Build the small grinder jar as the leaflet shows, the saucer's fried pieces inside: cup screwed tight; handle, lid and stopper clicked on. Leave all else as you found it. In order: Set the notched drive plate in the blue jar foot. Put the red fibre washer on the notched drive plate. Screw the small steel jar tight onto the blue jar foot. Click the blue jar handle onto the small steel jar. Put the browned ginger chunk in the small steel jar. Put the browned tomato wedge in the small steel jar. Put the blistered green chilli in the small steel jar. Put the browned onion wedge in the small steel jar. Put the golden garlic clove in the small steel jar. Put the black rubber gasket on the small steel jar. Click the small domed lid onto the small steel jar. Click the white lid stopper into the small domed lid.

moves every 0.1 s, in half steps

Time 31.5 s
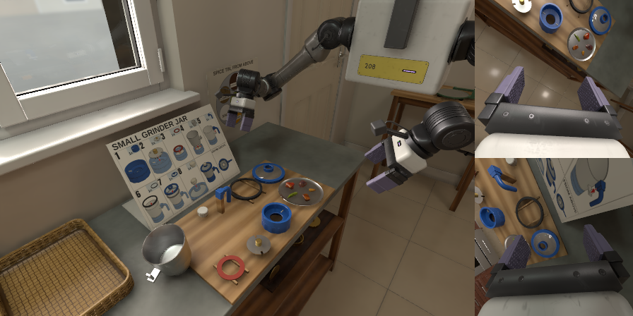C532 R496614487475588461446521582094e534604576 L579598389449581529530485594094e680588379

hold
R500496500 L500496500
R500486500e500486500 L500486500e500486500
R500472500e500472500 L500472500e500472500
R499460499e500462500 L500460500e500460500
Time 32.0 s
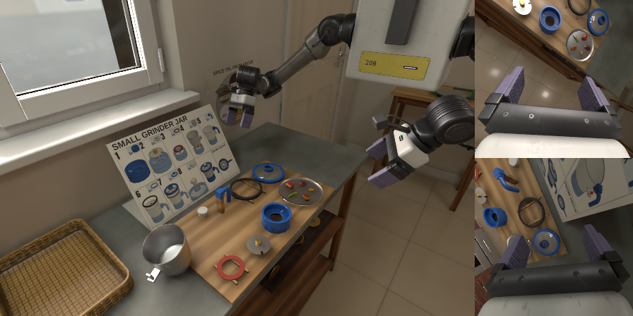C532 R496609487475588461446521582094e534601575 L579594389449581529530485594094e679585378

R500452500e496456499 L500452500e499456499
R500450500e496456499 L500450500e499456499
R500456500e499458499 L500456500e499458499
R500460500e500460500 L500460500e500460500
R500462500e500460500 L500460500e500460500
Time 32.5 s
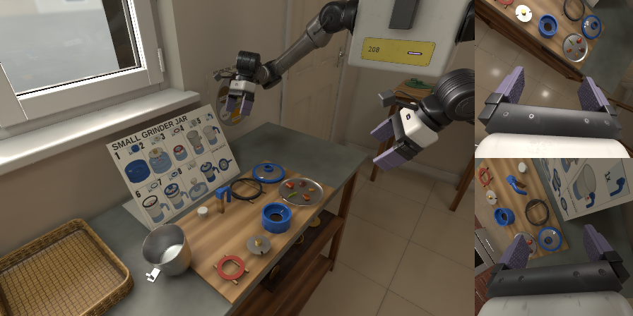C532 R496597487475588461446521582094e534589575 L579582389449581529530485594094e679573378

R500460500e500460500 L500460500e500460500
R500460500e500460500 L500460500e500460500
R500460500e500460500 L500460500e500460500
R500462500e501460501 L500462500e500460500
R500460500e500460500 L500460500e500460500
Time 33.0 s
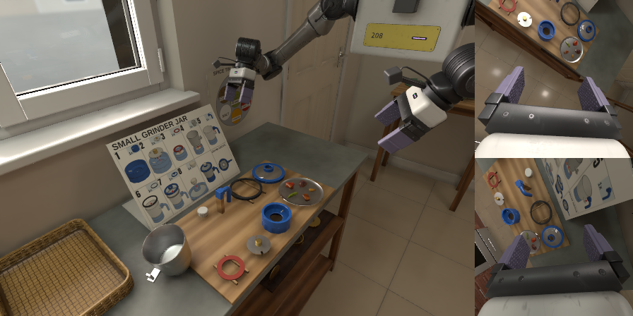C532 R496586487475588461446521582094e534578575 L579571389449581529530485594094e679562378

R500462500e501462501 L500462500e500462500
R500462500e500462500 L500462500e500462500
R500468500e503464500 L500468500e501464501
R500478500e507468501 L500478500e502470504
hold
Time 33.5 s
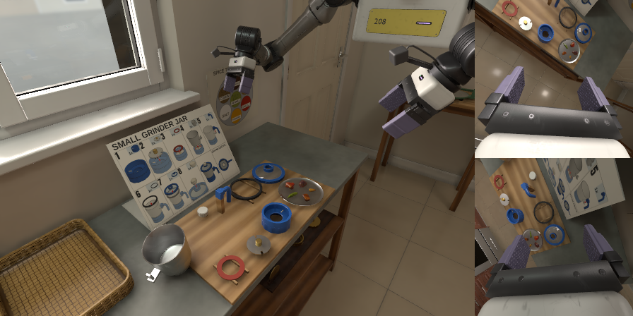C532 R496578487475588461446521582094e534568575 L579562389449581529530485594094e680552379

hold
hold
R500496500
hold
B501500500
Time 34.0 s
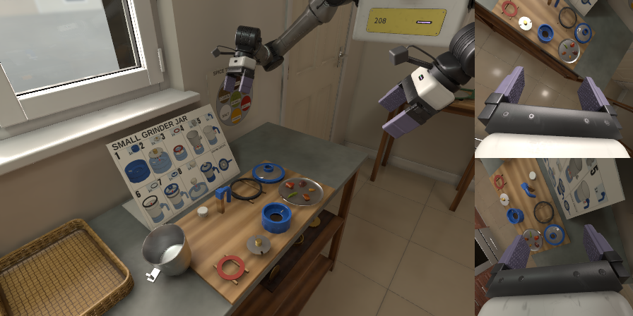C532 R496578487475588461446521582094e535568576 L579563389449581529530485594094e680552379

B506500503
B515500507
B526500511
B537499515
B545498519
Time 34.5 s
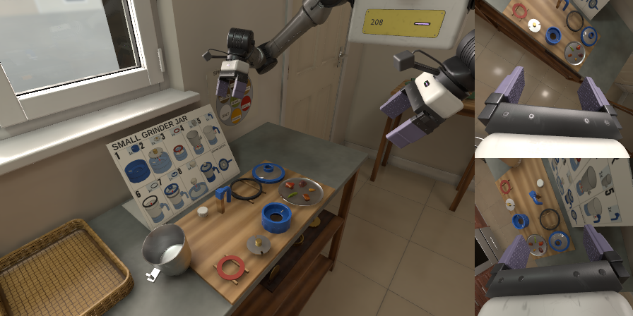C532 R489578472476588460443521579094e526568564 L575563378448581527526485595094e677552372

B553498523
B559497525
B563495527
B566493528
B567492529
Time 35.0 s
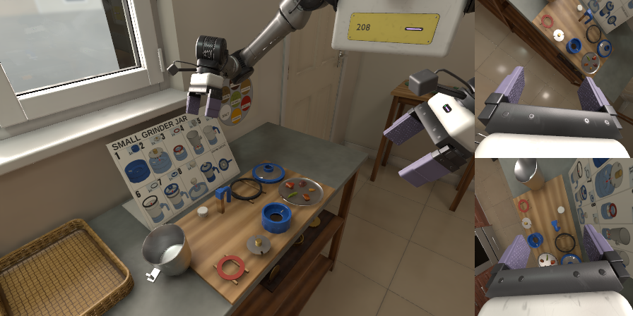C532 R469578432480588458435521573094e498568530 L564563347445581522517485597094e667552353

B567491529
B564490528
B560489526
B554489524
B548489521
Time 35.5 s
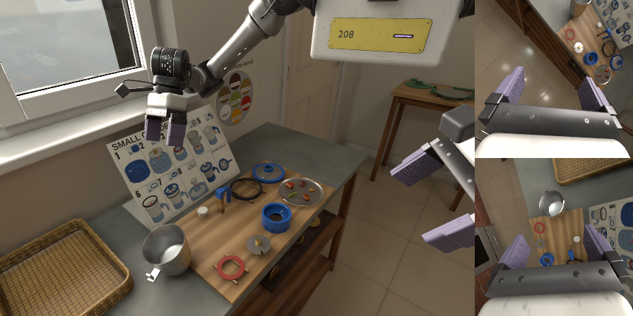C532 R452578393485588456428521567094e470568492 L555562318443581516507485599094e657552333

B540490518
B531492514
B521494510
B511497505
hold
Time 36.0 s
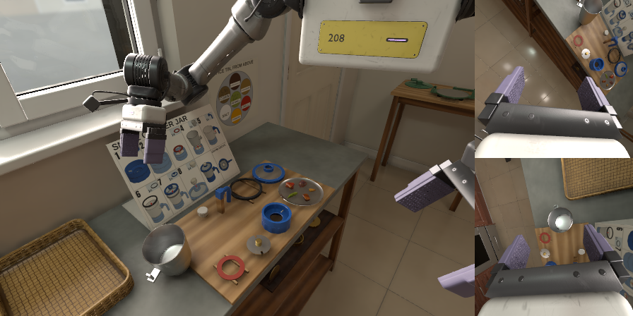C532 R445578378486588455426521564094e458568474 L551562307443581514503485599094e652552324

hold
hold
hold
hold
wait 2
L497500503501502501500
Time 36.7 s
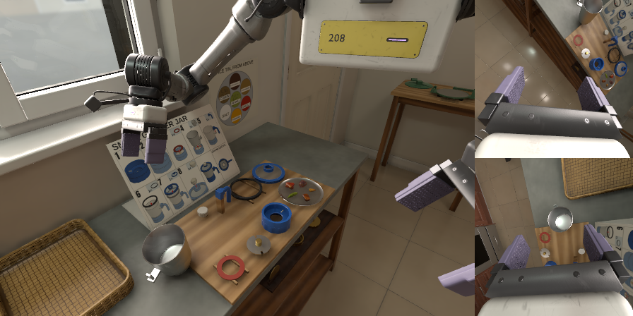C532 R446578378486588455426521564094e458568474 L552563307443581514503485599094e652552325

L489500509502504504500
L480500517503506508500e494504500
L470500527506510514500e492504500
L461498535508514521500e487508502
L450498544510516525500e483512504
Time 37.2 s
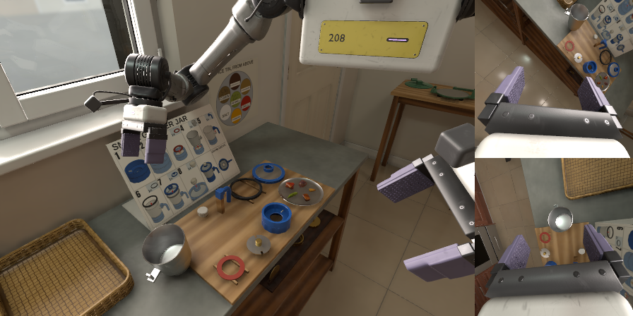C532 R446578378486588455426521564094e458568474 L545562313436573522513482597094e649553325

L445494552513516531500e480514504
L439490558514516535500e478514504
L437486561517516537500e473516506
L432480563519514542500e469518507
L431476562521508543500e469520510
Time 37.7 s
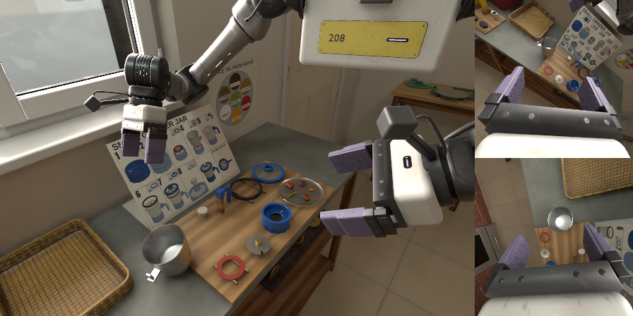C532 R446578378486588455426521564094e458568474 L528559328421545541534476591094e643558326

L431476559523502543500e467520510
L430474553525496544500e465522512
L433476544525490541500e464524513
L435484536526482537500e463522515
L436494529527476530500e461522519
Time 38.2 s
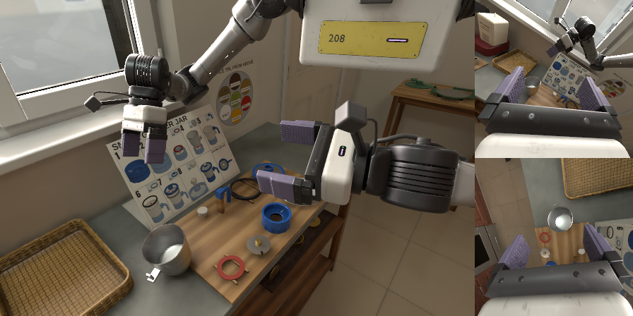C532 R446578378486588455426521564094e458568474 L510553342409502542539470587094e632563329

L437506522527470521500e460522520
L440522516525464511500e460522520
L444540511521462500500
L451556512519460491500e459520522
L457572515516460482500e460520523
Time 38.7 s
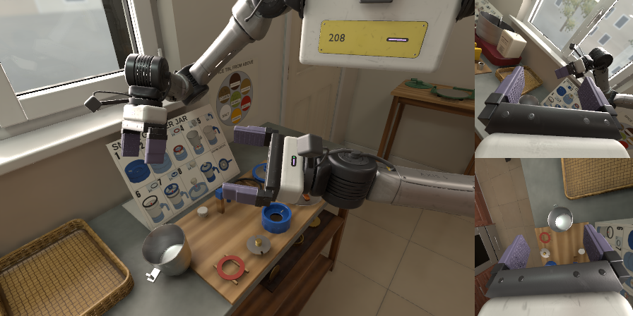C532 R446578378486588455426521564094e458568474 L494561346401490509513454588094e621569335

L464592522513464471500e460516523
L475600528508468461500e461514522
L486606536506472454500e461512522
L499612543503478449500e464512522
L510610549497484446500e466510523
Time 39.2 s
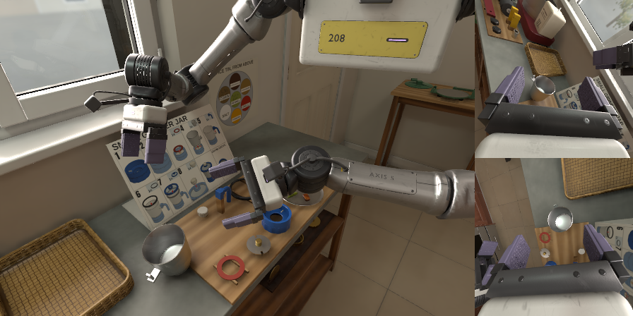C532 R446578378486588455426521564094e458568474 L488588354405526481470451582094e611573341

L520606553496490445500e467508521
L528596555496494445500e468506520
L537588555496498445500e471506520
L540576555495502449500e473504518
L541566550495506452500e477504517
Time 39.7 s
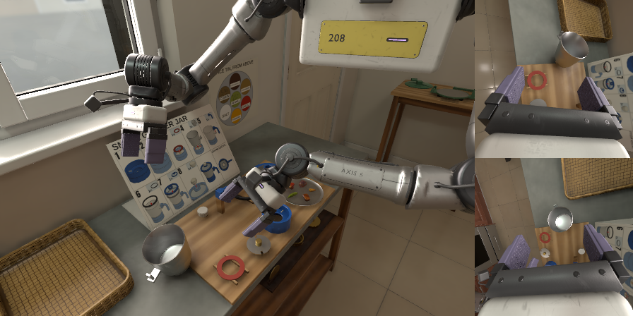C532 R446578378486588455426521564094e458568474 L496613369430567475448477582094e603575347

L540554545495508458500e480504517
L537544539495508463500e482504514
L536534532497506468500e485502511
L528524525497506473500e488502508
L521516519498506482500
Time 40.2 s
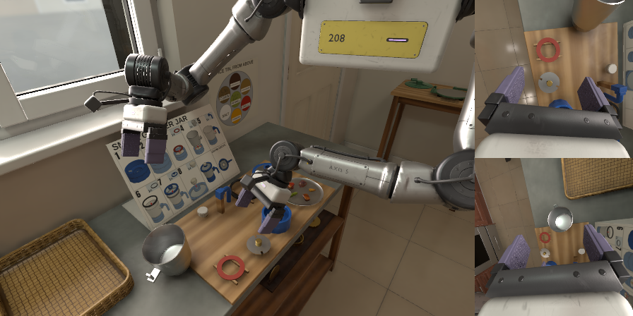C532 R446578378486588455426521564094e458568474 L506624379453585476450497586094e599576351

L512510511499504489500
L504504504
hold
hold
L501520501500500500460
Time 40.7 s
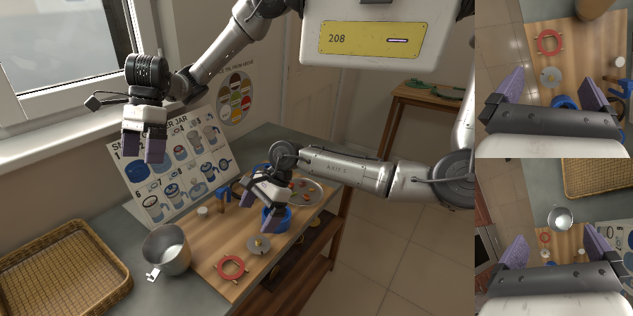C532 R446578378486588455426521564094e458568474 L508626381457587476451500587094e598576351

L500544503500500500460
L500560506500498500460
L500564506
L502556504
L501540501500500500460
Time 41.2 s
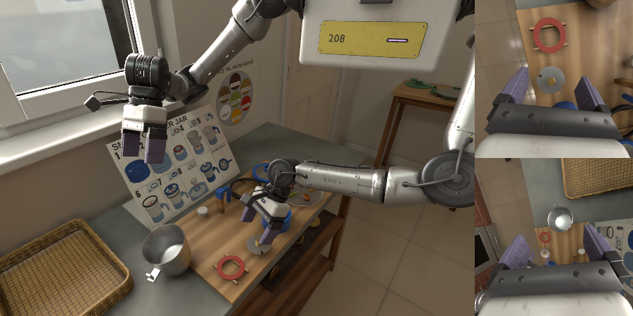C532 R446578378486588455426521564094e458568474 L508640382458587476450500587077e598580357

L500520500500500500467
hold
hold
hold
hold
hold
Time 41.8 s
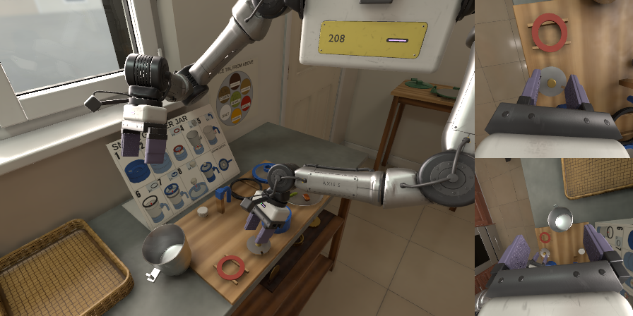C532 R446578378486588455426521564094e458568474 L508643382458587476450500587044e598581358

L500516500
L500532500
L501536501
L500530500
L500518500
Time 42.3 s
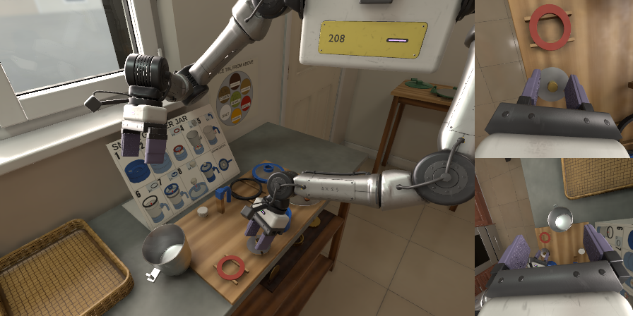C532 R446578378486588455426521564094e458568474 L508650382458587475450500587044e597582360

hold
hold
L500500500500500500460
L500500500500500500460
L500500500500500500460
hold
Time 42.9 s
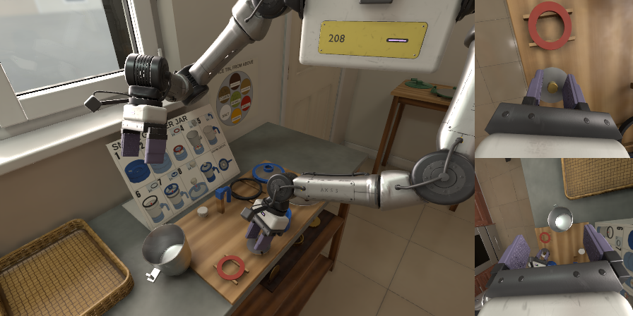C532 R446578378486588455426521564094e458568474 L508651382458587476450500587031e597582361

L500500500500500500464
hold
hold
hold
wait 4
L501478501500504500500
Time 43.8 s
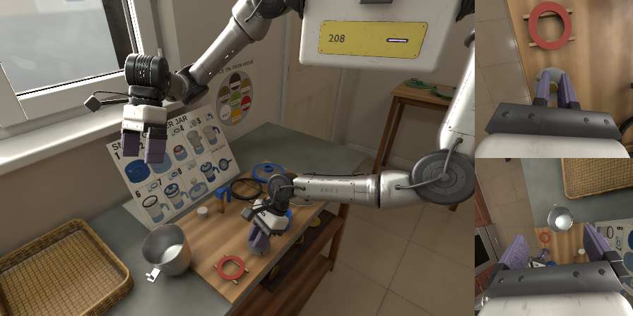C532 R446578378486588455426521564094e458568474 L508651382458587475450500587017e597582361

L504456504500508500500
L508452510500522500500
L511458518500536500500
L517466523500544500500
L518472525500550500500
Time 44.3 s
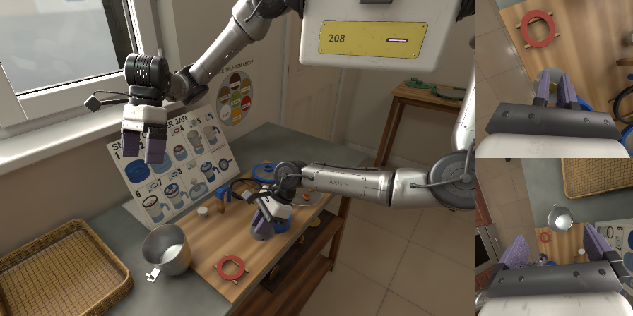C532 R446578378486588455426521564094e458568474 L510640386453587486473500596017e600577351

L521478524500552500500
L520480526501550499500
L520482526501550499500
L518486525500550500500
L518494522500548500500
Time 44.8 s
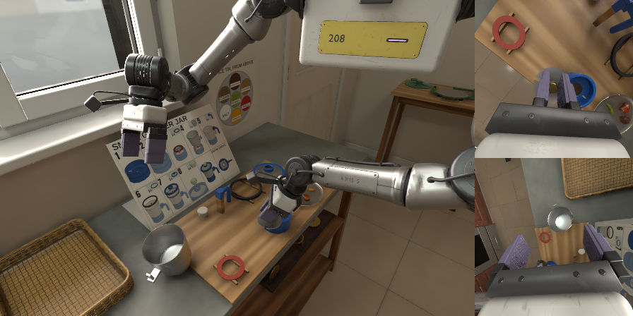C532 R446578378486588455426521564094e458568474 L516635392452587509520501598017e598567340

L517502520501542499500e485470481
L512512514501530499500e488482492
L506518508500520500500
L503514503
hold
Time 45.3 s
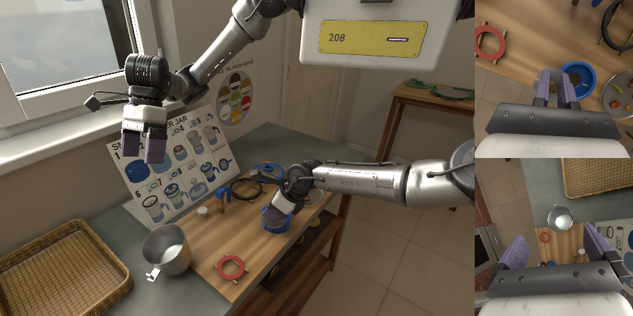C532 R446578378486588455426521564094e458568474 L519637396456587521544500590017e595563337

L500500500
hold
hold
hold
L508504521
L513510542500498500500
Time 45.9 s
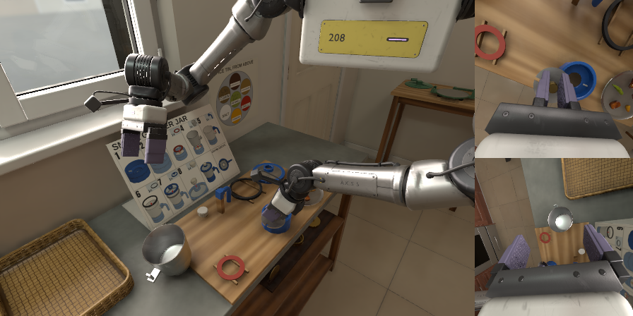C532 R446578378486588455426521564094e458568474 L519638397456587521544500590017e595563338

L517514553500496500500
L515514549500496500500
L513512539
L509512529
L505514515
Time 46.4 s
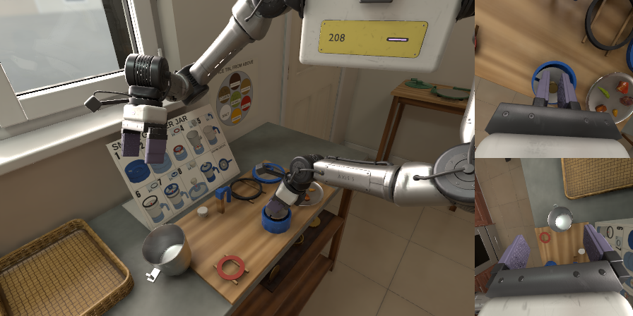C532 R446578378486588455426521564094e458568474 L523641409456587520542500591017e596571345

L503520506
L501524501
L500524500
L500524500
L500520500
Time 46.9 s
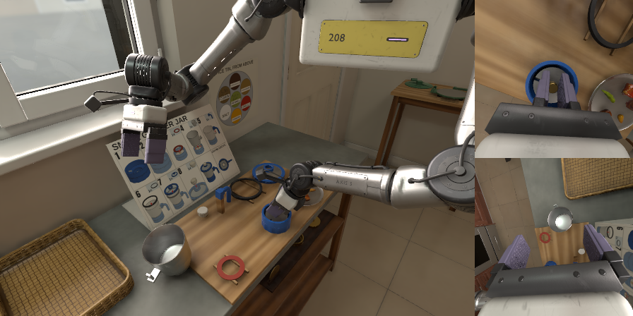C532 R446578378486588455426521564094e458568474 L523648410456587520542500591017e597573348

L500512500
hold
hold
L501504499500500500513
hold
hold
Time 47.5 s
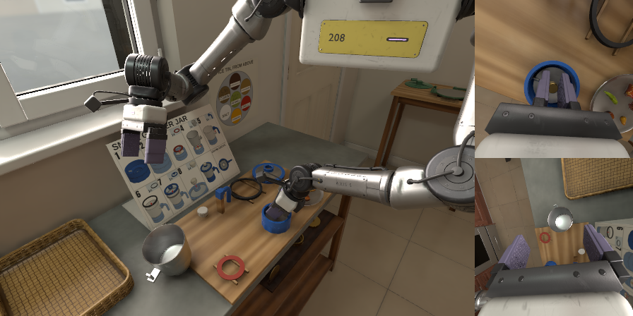C532 R446578378486588455426521564094e458568474 L523649410456587520542500591021e597574349

hold
L500500500
hold
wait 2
L497474497500498500486e504496490
L491450489500496500500e505488480
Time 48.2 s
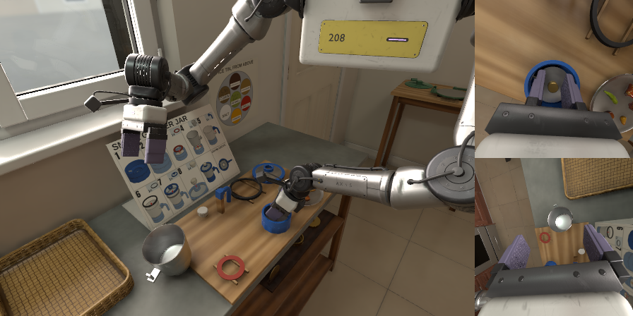C532 R446578378486588455426521564094e458568474 L523647409455587520541500591030e597573348

L470454465500484503500e502486480
L447472439500474506500e501490490
L437488424502468507500
L434496418500464508500
L432498417500462508500
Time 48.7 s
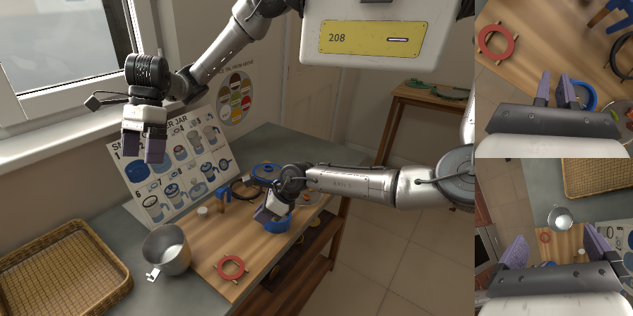C532 R446578378486588455426521564094e458568474 L510640393448585509519501598016e597571346

L432496417500464508500
L432496417500464508500
L435500420500464508500
L441510428500466508500
L450520439499470507500
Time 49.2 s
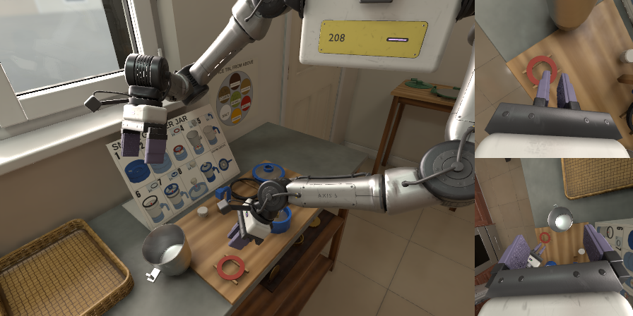C532 R446578378486588455426521564094e458568474 L492640372442581491486500599016e590572350

L470530462499480507500
L488536484499488504500
L498526496
hold
hold
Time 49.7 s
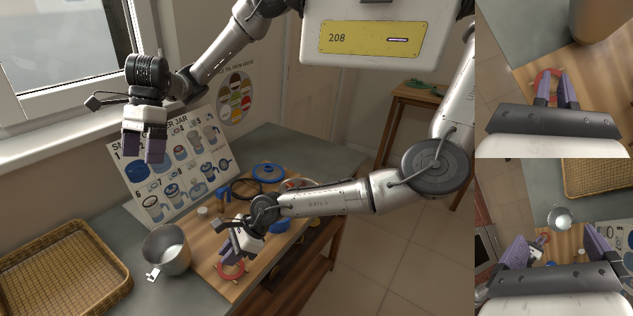C532 R446578378486588455426521564094e458568474 L488647366441579485475500597016e587574356

L500500500
L500504500
L499516501
L499530501
L499534501
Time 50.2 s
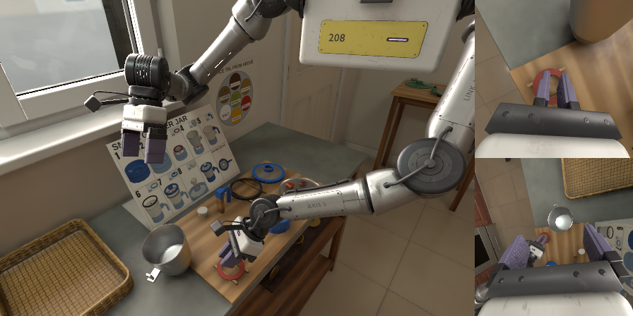C532 R446578378486588455426521564094e458568474 L488650366441579485475500597016e586575359

L500530500500500500522
L500518500
hold
L500500500500502500500
hold
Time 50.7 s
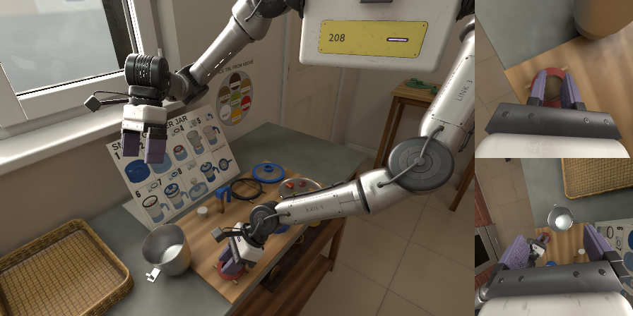C532 R446578378486588455426521564094e458568474 L488654366441579485476500597028e584576362

hold
hold
L500500500500502500500
hold
hold
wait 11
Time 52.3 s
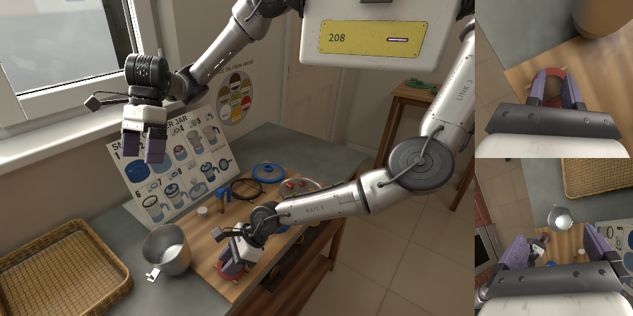C532 R446578378486588455426521564094e458568474 L488654366440579486477500597029e584575361

L504478504500502500500
L512458511500504500500
L531456528500508500500e545504465
L549466550500512500500
L560474565500516500500
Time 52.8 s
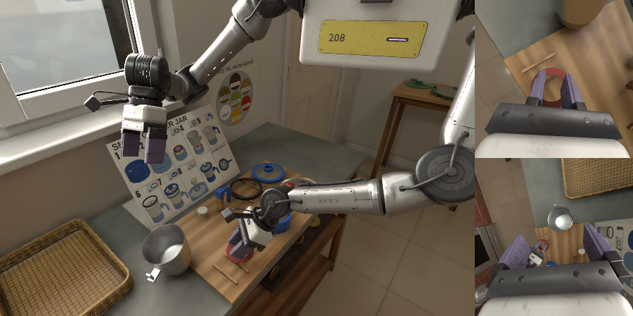C532 R446578378486588455426521564094e458568474 L496645374439579490484500599029e593576354

L564480569500516500500
L567482569500516500500
L567484569500518500500
L563484565500518500500
L555488561500516500500
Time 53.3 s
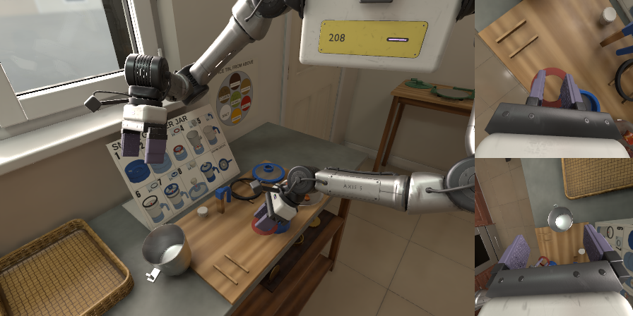C532 R446578378486588455426521564094e458568474 L513640392438579499500501600029e606578350

L543498547501512499500
L528506531501510499500e519510506
L513508515e512508505
hold
hold
